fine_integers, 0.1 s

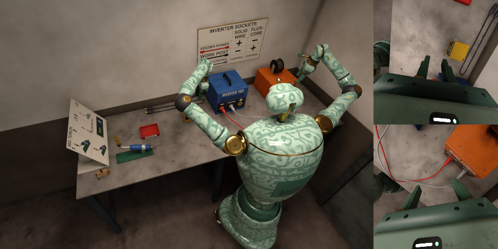R 504 -385 1129, 15 25 -96, 83 -55 -1, 76. L 500 302 1122, -4 19 -98, 99 12 -2, 30. Base. Camera -507 584 2020, 66 -13 -74, -23 -97 -3
50436,-38532,112929,-26157,-14042,-3858,7564,50015,30198,112189,-19739,-22343,-1735,2967,0,0,0

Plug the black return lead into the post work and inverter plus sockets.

50448,-38509,112928,-26165,-14047,-3850,7564,50028,30219,112175,-19744,-22348,-1727,2967,-803,4867,-302
